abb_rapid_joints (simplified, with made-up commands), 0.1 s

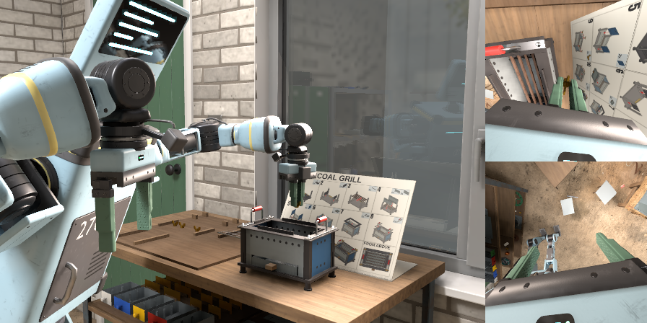R joints 148 75 -94 128 -64 108 -124, 330 -340 305, 1 0 -100, 0 -100 0, 110. L joints 135 69 -110 85 98 -92 -32, 490 507 190, -1 0 -100, 73 69 -1, 13. Torso joints 445. Base. Camera 631 -975 482, -20 97 -11, 98 21 0
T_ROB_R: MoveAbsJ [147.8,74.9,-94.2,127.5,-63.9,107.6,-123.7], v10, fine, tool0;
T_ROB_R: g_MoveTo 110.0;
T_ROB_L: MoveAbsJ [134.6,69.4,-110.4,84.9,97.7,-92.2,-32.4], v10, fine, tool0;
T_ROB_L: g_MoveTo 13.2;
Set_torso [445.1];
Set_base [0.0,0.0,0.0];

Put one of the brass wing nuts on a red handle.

T_ROB_R: MoveAbsJ [147.8,75.0,-94.2,127.5,-63.9,107.6,-123.7], v10, fine, tool0;
T_ROB_L: MoveAbsJ [132.7,61.0,-108.4,79.0,99.7,-92.2,-31.9], v400, fine, tool0;
T_ROB_L: g_MoveTo 0.0;
Set_base [0.0,-0.3,0.0];
